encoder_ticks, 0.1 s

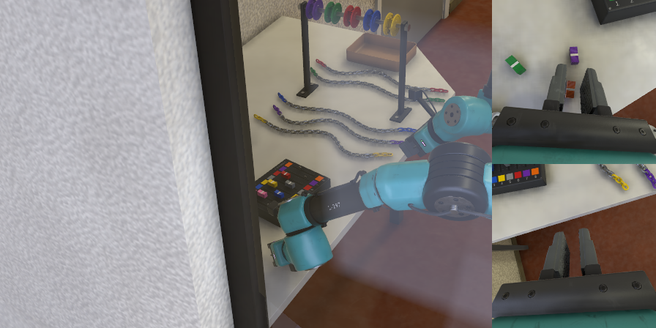R joints -10 41 129 -128 48 -33, 625 -123 161, 66 -24 -71, -34 -94 0, 17. L joints 4 67 60 47 29 85, 850 169 34, 53 -57 -63, -73 -68 0, 22. Camera 343 1429 1261, 34 -74 -58, -93 -36 -8
1929,2513,3517,592,2591,1667,17,2096,2810,2729,2585,2379,3017,22

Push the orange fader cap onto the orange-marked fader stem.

1929,2513,3517,592,2591,1667,17,2099,2818,2725,2591,2378,3007,22
